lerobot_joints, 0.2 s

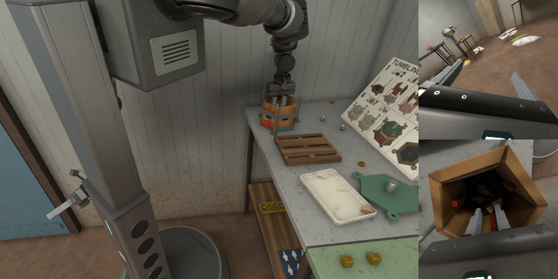R joints 74 -2 -113 35 -64 8 83, 619 -121 916, -1 0 -100, -76 65 1, 29. L joints -4 -4 138 17 58 39 -160, -284 220 747, -99 -1 -14, 8 77 -63, 110. Torso joints 930. Base. Camera -263 -580 1422, 57 59 -57, 70 -72 -5
{"right_j1.pos": 73.9, "right_j2.pos": -1.8, "right_j3.pos": -112.6, "right_j4.pos": 35.3, "right_j5.pos": -64.3, "right_j6.pos": 8.0, "right_j7.pos": 82.7, "right_grip.pos": 26, "left_j1.pos": -4.1, "left_j2.pos": -3.8, "left_j3.pos": 137.8, "left_j4.pos": 16.6, "left_j5.pos": 57.8, "left_j6.pos": 39.5, "left_j7.pos": -159.9, "left_grip.pos": 100, "t1.pos": 930.0, "forward.pos": 0.0, "left.pos": 0.0, "turn_left.pos": 0.0}

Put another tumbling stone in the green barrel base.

{"right_j1.pos": 78.4, "right_j2.pos": 5.4, "right_j3.pos": -107.6, "right_j4.pos": 50.9, "right_j5.pos": -68.2, "right_j6.pos": 2.6, "right_j7.pos": 88.4, "right_grip.pos": 29, "left_j1.pos": -4.2, "left_j2.pos": -3.9, "left_j3.pos": 137.1, "left_j4.pos": 16.5, "left_j5.pos": 58.2, "left_j6.pos": 38.9, "left_j7.pos": -159.3, "left_grip.pos": 100, "t1.pos": 930.0, "forward.pos": -0.2, "left.pos": 0.0, "turn_left.pos": 0.0}
